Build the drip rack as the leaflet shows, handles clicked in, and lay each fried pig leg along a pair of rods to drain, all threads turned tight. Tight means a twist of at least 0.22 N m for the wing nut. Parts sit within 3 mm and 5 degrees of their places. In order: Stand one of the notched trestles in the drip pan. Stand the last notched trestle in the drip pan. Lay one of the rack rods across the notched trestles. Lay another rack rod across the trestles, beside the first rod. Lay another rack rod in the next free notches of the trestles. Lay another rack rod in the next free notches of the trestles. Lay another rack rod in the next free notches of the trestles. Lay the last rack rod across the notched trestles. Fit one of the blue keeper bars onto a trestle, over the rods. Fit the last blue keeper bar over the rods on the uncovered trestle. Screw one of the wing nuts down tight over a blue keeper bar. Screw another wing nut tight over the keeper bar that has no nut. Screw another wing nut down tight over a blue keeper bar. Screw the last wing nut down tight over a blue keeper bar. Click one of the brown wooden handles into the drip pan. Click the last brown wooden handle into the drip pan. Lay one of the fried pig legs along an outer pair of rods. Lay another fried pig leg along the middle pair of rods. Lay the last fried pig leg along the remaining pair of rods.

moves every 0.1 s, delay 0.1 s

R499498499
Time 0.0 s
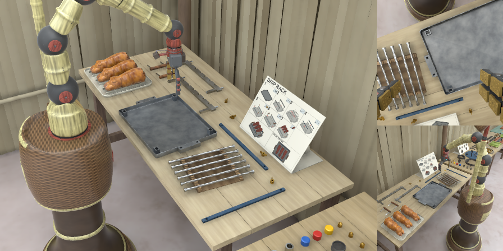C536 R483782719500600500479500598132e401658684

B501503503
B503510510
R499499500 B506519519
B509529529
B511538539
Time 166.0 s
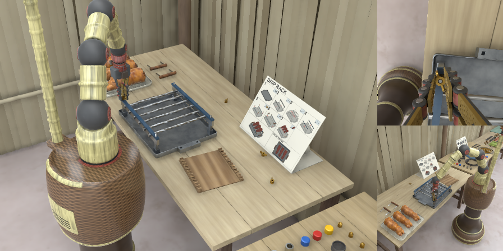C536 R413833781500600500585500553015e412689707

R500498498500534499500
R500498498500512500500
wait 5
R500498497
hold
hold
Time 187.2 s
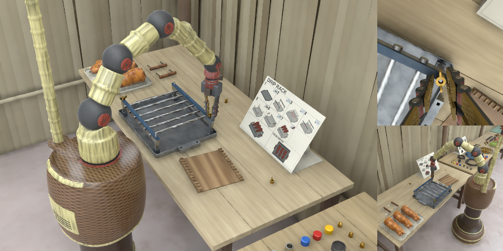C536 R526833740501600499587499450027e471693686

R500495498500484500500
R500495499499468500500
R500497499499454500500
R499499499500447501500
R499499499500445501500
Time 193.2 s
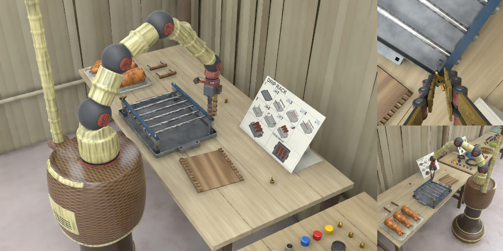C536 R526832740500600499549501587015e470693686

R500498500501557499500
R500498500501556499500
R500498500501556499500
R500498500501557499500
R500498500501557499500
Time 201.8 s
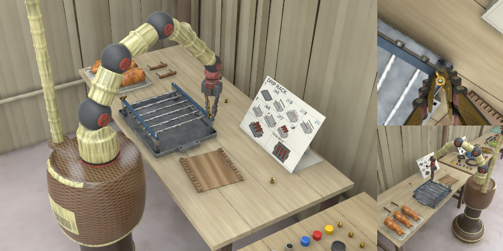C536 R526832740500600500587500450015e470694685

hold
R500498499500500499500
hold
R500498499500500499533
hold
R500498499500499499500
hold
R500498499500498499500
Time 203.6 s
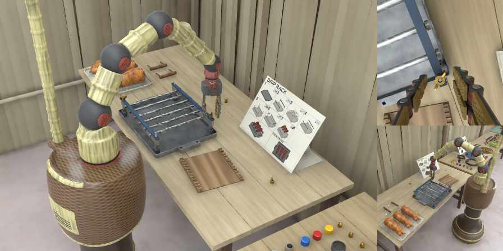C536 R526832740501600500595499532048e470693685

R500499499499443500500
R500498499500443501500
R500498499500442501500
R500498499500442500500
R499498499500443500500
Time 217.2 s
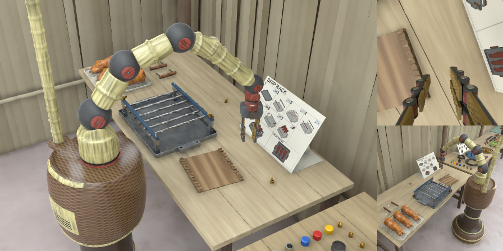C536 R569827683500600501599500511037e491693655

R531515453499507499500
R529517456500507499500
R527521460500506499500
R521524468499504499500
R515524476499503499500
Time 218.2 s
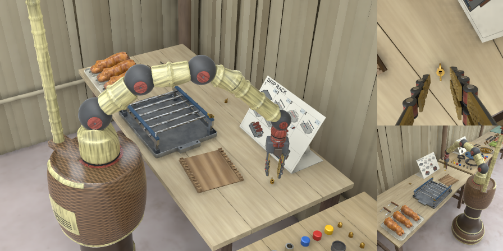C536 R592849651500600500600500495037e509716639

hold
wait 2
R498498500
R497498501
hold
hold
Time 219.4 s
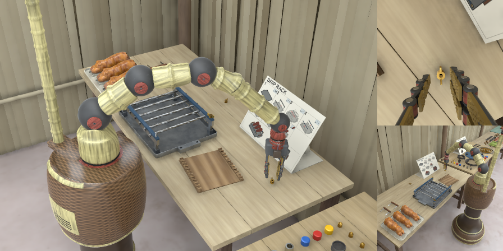C536 R592854651500600500600500494036e510720640

R499509500
hold
hold
hold
hold
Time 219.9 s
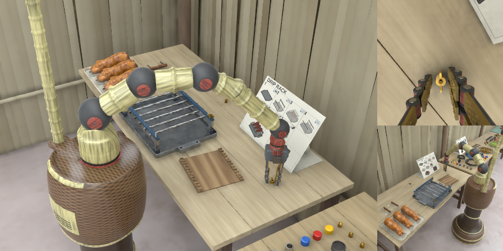C536 R592859651499600500600501495030e511724640

hold
R498498500500500500480
hold
hold
hold
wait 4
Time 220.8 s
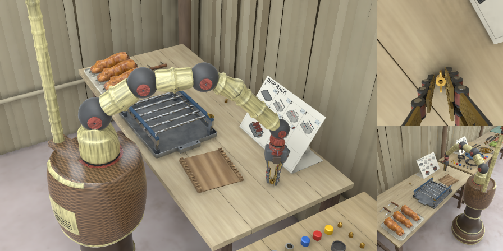C536 R592859651499600500600501495016e511724640

hold
hold
hold
hold
R498489499500499499500
R497473498500497499500
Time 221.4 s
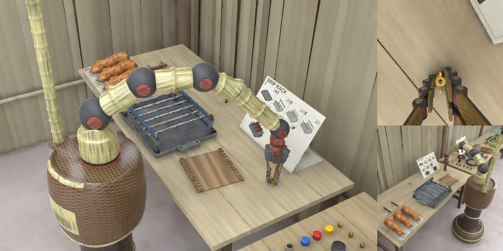C536 R592860651499600500600501495015e511724640

R493460496500491500500
R486458493500481501500
R482464490500474501500
R481471489500472501500
R481478488500471501500
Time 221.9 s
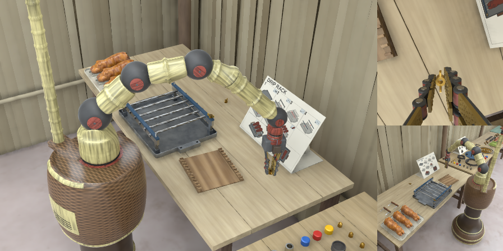C536 R587842648500600500598500521015e505708638

R480481488500471500500
R478482488500471500500
R477483487500471501500
R477484486500472501500
R477486486500472500500
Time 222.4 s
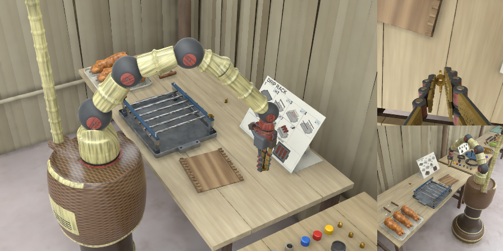C536 R576832641500600500572500569015e496696634

R476486487500471500500
R476487487499471500500
R475488486499471501500
R475490486500472501500
R476490486500472500500
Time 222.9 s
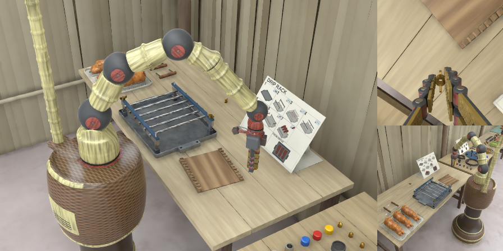C536 R564826633500600500526500597015e487686630

R475490485500471500500
R474491485500471501500
R475492486500471501500
R475492486500471500500
R474493485500471500500
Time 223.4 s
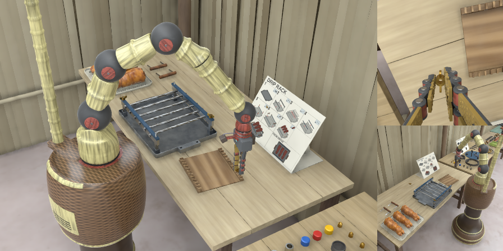C536 R551822625500600500472500596015e478678625

R474494485500472500500
R474494485500472500500
R474494486499471501500
R474495486499471501500
R474496486500471500500
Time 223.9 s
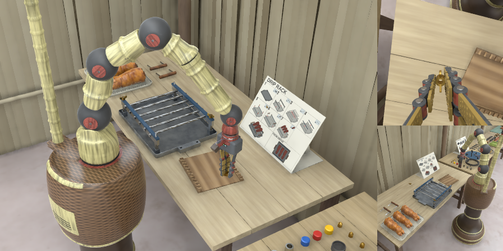C536 R537820617500600500426500567015e469672622

R474497485500471500500
R472498484500471500500
R469499482500472500500
R467502482500476501500
R469507483499483501500
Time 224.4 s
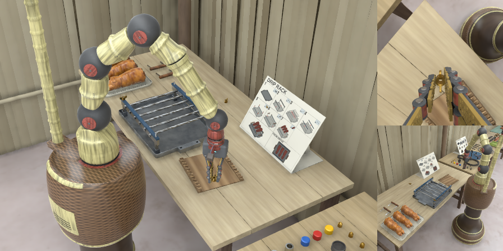C536 R523819608500600501402500519015e460667618

R477508487499491500500
R489504494
hold
hold
hold
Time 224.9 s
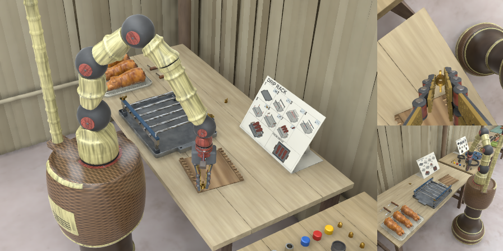C536 R514823602500600500400500502015e457667615

hold
B501502500
B503508500
B506516500
B509524500
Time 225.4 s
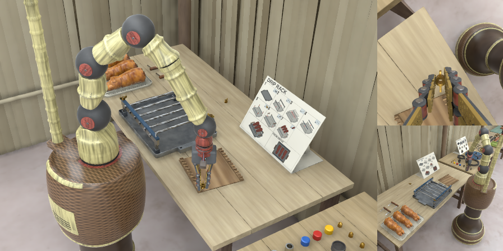C536 R513823603500600500400500503015e456667617

B512533501
B514540501
B517547501
B519552501
B520557501
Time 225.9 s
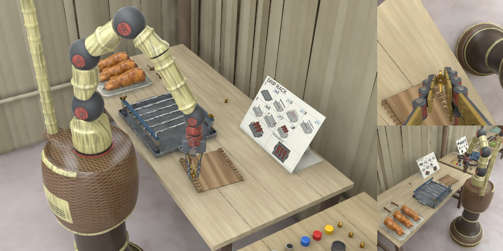C536 R503822621500600500400500502015e446667635

B522561501
B523564501
B523565501
B524565501
B524564501
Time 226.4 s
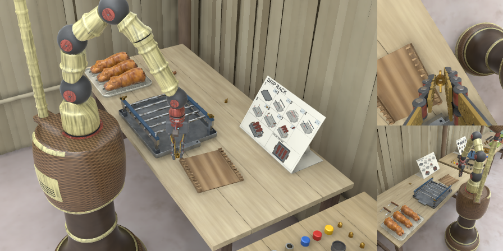C536 R486822653500600500400500502015e429667666

B522562501
B521559501
B520555501
B518549501
B515543501
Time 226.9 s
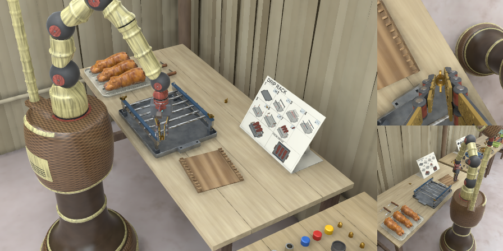C536 R468822684500600500400500502015e412667696

B513536501
B510529500
B507521500
B504512500
hold
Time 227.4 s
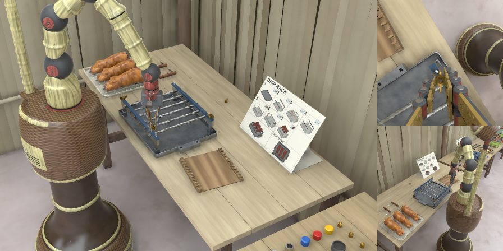C536 R459822702500600500400500501015e402667713

hold
hold
hold
hold
hold
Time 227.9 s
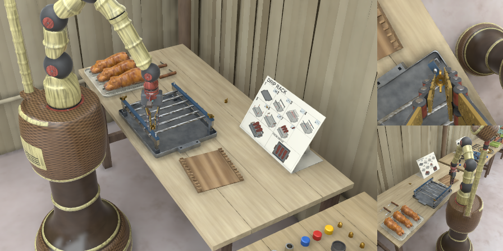C536 R459823702500600500400500501015e402667714

hold
hold
R504503497500500499500
R509508495
R507512496500500499500
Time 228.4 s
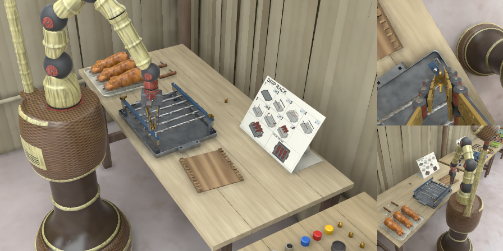C536 R459823702500600500400500501015e403668714

R503512498
R499508499
R498503500
R498500500
hold
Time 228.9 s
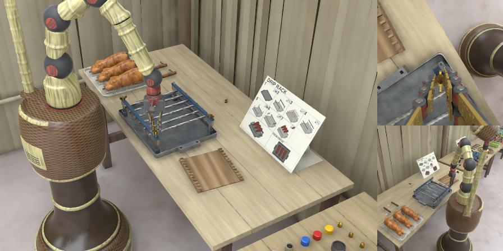C536 R462829701501600500400501501015e407671713

R499499500
hold
hold
hold
R498500500
R498502500
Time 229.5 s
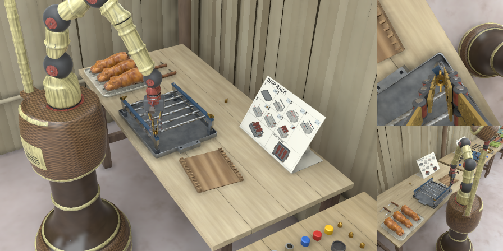C536 R462829701501600500400501501015e408671713

R499505500
R499506500500503499500
R499504500500523499500
R499500499500545499500
R499499500500555500500
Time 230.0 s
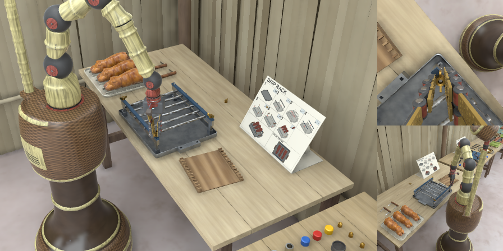C536 R461832701502600500403502525015e409673712

R499499500500556500500
R499499500500556500500
R499498500500557499500
R499498500500557499500
R499498500500557499500
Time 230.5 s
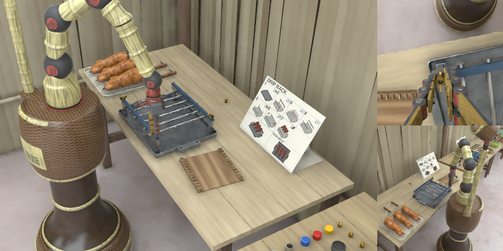C536 R461832701501600499475502597015e409673713

R500498500500557500500
R500498500500557499500
R500498500500557499500
R500498500500556499500
R500498500500556499500
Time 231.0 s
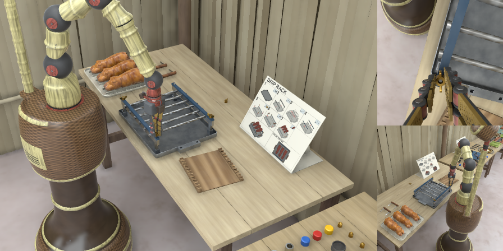C536 R461832701499600499573501568015e410674713

R500498499500557499500
R500498499500557499500
R500498499500557499500
R500498499500557499500
R500498499500557499500
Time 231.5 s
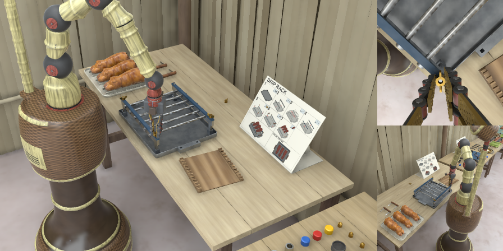C536 R461832701499600500595501468015e410674713

R500498498500557499500
R500498498500556499500
R500498498500556500500
R500498498500553500500
R500498498500533500500
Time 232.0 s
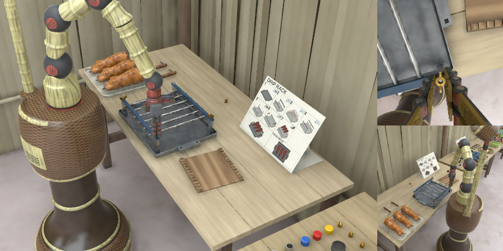C536 R462832701500600501518501402015e410674712

R500498498500512499500
hold
hold
R500498499499499500533
hold
